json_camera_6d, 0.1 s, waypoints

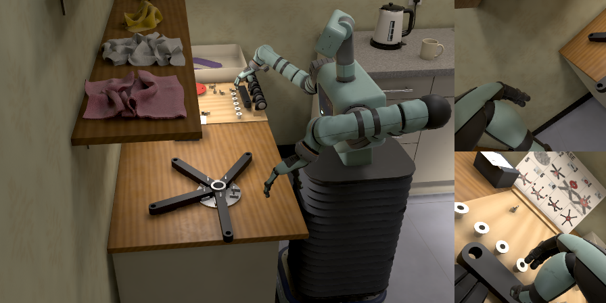R 84 -308 2426, 0 88 48, -99 5 -9, 36, tips 13 15 104, 17 64 105, 3 64 105. L 156 104 1352, 0 85 53, 96 -15 23, 81, tips 13 10 103, 18 -89 104, 3 -90 105. Base. Camera 1123, 0 -84 -54
{"right": {"position": [0.084, -0.308, 2.426], "rotation": [0.100, 0.475, -0.874, -0.995, 0.050, -0.087], "gripper": 0.036, "thumb": [0.013, 0.015, 0.104], "index": [0.017, 0.064, 0.105], "middle": [0.003, 0.064, 0.105]}, "left": {"position": [0.156, 0.104, 1.352], "rotation": [-0.278, -0.512, 0.813, 0.961, -0.152, 0.233], "gripper": 0.081, "thumb": [0.013, 0.010, 0.103], "index": [0.018, -0.089, 0.104], "middle": [0.003, -0.090, 0.105]}, "base": [0.000, 0.000, 0.000]}

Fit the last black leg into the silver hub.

{"right": {"position": [0.090, -0.295, 2.436], "rotation": [0.090, 0.474, -0.876, -0.996, 0.047, -0.077], "gripper": 0.037, "thumb": [0.013, 0.015, 0.104], "index": [0.017, 0.064, 0.105], "middle": [0.003, 0.063, 0.104]}, "left": {"position": [0.156, 0.104, 1.351], "rotation": [-0.271, -0.521, 0.810, 0.963, -0.145, 0.229], "gripper": 0.081, "thumb": [0.013, 0.010, 0.103], "index": [0.018, -0.089, 0.104], "middle": [0.003, -0.089, 0.105]}, "base": [0.000, -0.001, 0.000]}
